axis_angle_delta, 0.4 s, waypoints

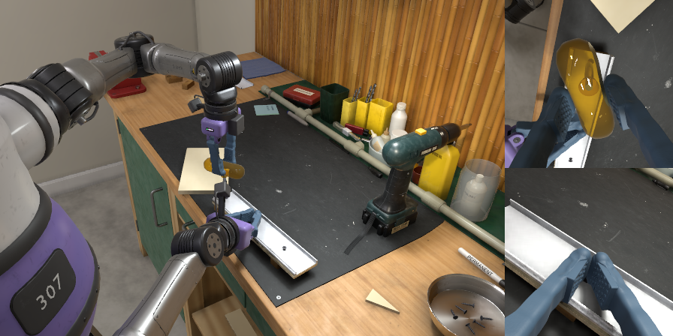R 382 351 906, 22 91 -36, 97 -23 1, 0. L 300 417 986, 1 0 -100, 23 97 0, 30. Camera 571 -353 1513, -22 81 -55, 97 26 0

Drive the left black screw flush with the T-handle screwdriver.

right position: 0.1 -0.1 -1.4; rotation: -0.83 0.53 -0.18 1.4
left position: 0.8 -0.5 -0.5; rotation: -0.28 0.96 -0.03 0.1; gripper: 0.0
